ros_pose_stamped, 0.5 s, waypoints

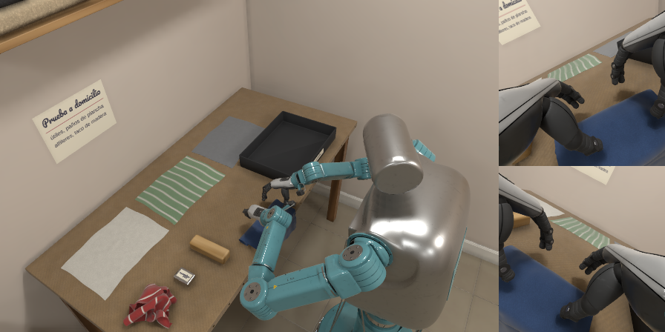R 515 -61 868, 12 30 -95, 99 0 13, 76, tips 15 1 124, 21 92 126, 4 92 126. L 515 42 868, 11 -32 -94, -99 0 -12, 73, tips 15 -3 124, 21 -91 125, 4 -91 125. Base. Camera -8 806 2006, 43 -59 -68, -84 -55 -6
right_pose: {position: {x: 0.5146, y: -0.0611, z: 0.8682}, orientation: {x: -0.689, y: -0.706, z: -0.152, w: 0.063}}
right_gripper: {position: 0.0755}
right_thumb: {thumb_x: 0.0147, thumb_y: 0.0012, thumb_z: 0.1244}
right_index: {index_x: 0.0214, index_y: 0.0916, index_z: 0.1258}
right_middle: {middle_x: 0.0037, middle_y: 0.0918, middle_z: 0.1256}
left_pose: {position: {x: 0.5149, y: 0.0422, z: 0.8675}, orientation: {x: 0.691, y: -0.702, z: 0.158, w: 0.074}}
left_gripper: {position: 0.0734}
left_thumb: {thumb_x: 0.0146, thumb_y: -0.0028, thumb_z: 0.1240}
left_index: {index_x: 0.0214, index_y: -0.0911, index_z: 0.1254}
left_middle: {middle_x: 0.0042, middle_y: -0.0913, middle_z: 0.1251}
base: {forward: 0.0000, left: 0.0000, turn_left: 0.000}

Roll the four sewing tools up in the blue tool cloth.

right_pose: {position: {x: 0.5168, y: -0.0502, z: 0.8653}, orientation: {x: -0.685, y: -0.705, z: -0.169, w: 0.074}}
right_gripper: {position: 0.0752}
right_thumb: {thumb_x: 0.0148, thumb_y: 0.0013, thumb_z: 0.1245}
right_index: {index_x: 0.0214, index_y: 0.0918, index_z: 0.1258}
right_middle: {middle_x: 0.0038, middle_y: 0.0920, middle_z: 0.1256}
left_pose: {position: {x: 0.5218, y: 0.0391, z: 0.8660}, orientation: {x: 0.688, y: -0.701, z: 0.172, w: 0.074}}
left_gripper: {position: 0.0744}
left_thumb: {thumb_x: 0.0147, thumb_y: -0.0025, thumb_z: 0.1240}
left_index: {index_x: 0.0214, index_y: -0.0908, index_z: 0.1254}
left_middle: {middle_x: 0.0043, middle_y: -0.0912, middle_z: 0.1251}
base: {forward: -0.0001, left: 0.0000, turn_left: 0.000}
